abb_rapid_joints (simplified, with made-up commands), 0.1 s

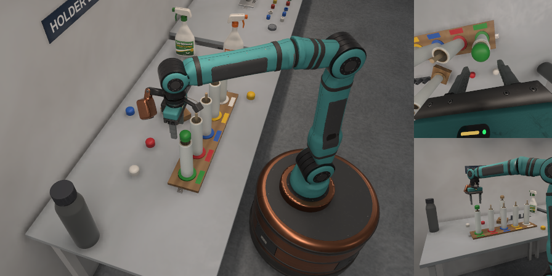R joints -27 1 93 0 86 28, 601 278 266, 0 0 -100, 1 100 0, 62. Base. Camera 304 1065 1145, 16 -65 -74, -97 -25 1
MoveAbsJ [-27.1,1.0,92.8,0.1,86.2,27.8], v10, fine, tool0;
g_MoveTo 62.4;
Set_base [0.0,0.0,0.0];

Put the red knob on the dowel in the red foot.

MoveAbsJ [-24.3,4.5,92.7,0.1,82.8,25.0], v300, fine, tool0;
Set_base [0.0,-0.1,0.0];
